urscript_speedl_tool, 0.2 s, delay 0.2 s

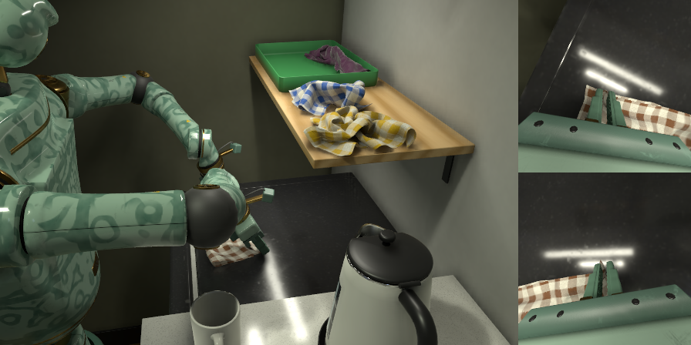R -1 660 824, 45 88 17, 35 0 -94, 9. L -86 662 1030, 34 93 14, 40 0 -92, 9. Base. Camera 679, -1 48 87, 100 1 0

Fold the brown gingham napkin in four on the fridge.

speedl(in_tool([0.001, 0.024, -0.001, 0.00, 0.00, 0.00]), a=5) # right
rq_move(180) # right
speedl(in_tool([0.003, -0.025, 0.001, 0.00, 0.00, 0.00]), a=5) # left
rq_move(180) # left
set_base([0.000, 0.000, 0.00])
